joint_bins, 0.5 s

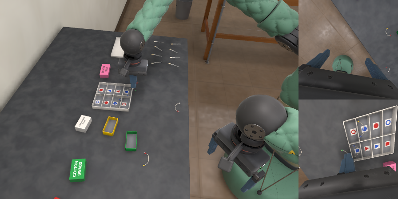R joints -48 126 38 98 112 -72 -23, 785 -460 65, -1 0 -100, 79 -61 -1, 0. L joints 104 30 -89 95 102 -97 66, 789 44 186, 0 0 -100, 0 -100 0, 110. Torso joints 520. Camera 1123 148 721, -39 -56 -73, -84 53 4

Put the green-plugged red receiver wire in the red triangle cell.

116 133 130 99 133 128 102 0 128 128 128 128 128 128 128 255 128
